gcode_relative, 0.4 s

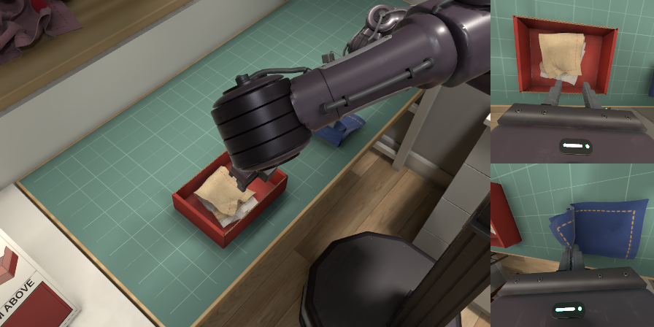R 349 -23 67, 0 35 -94, 0 -94 -35, 3. L 364 299 119, 21 -9 -97, -2 -100 8, 40. Base. Camera -25 783 979, 39 -47 -79, -74 -67 3

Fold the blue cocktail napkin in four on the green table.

T1 G91 G1 X0.2 Y-20.4 Z-4.2 A7.7 B0.3 C0.0 S0.0
